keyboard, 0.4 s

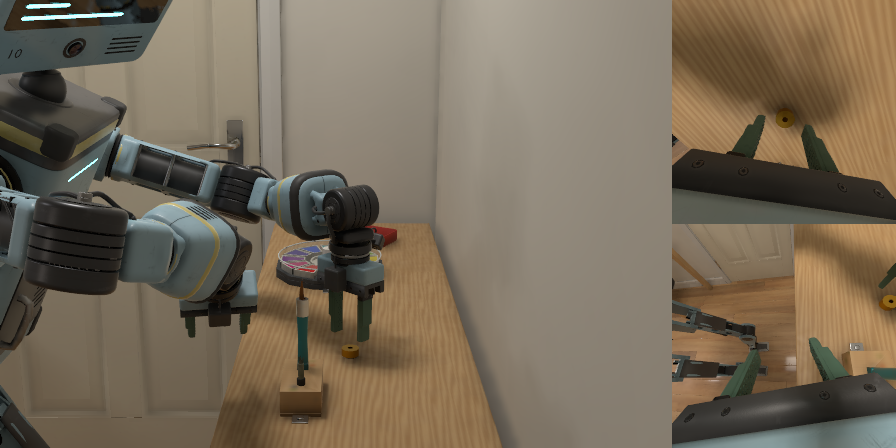R -182 522 1351, -11 77 63, 98 -1 18, 68. L 22 572 1468, 0 100 0, 70 0 -72, 52. Base. Camera 621, 0 26 97, 100 0 0

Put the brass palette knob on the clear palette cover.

L> f6 s2 q6
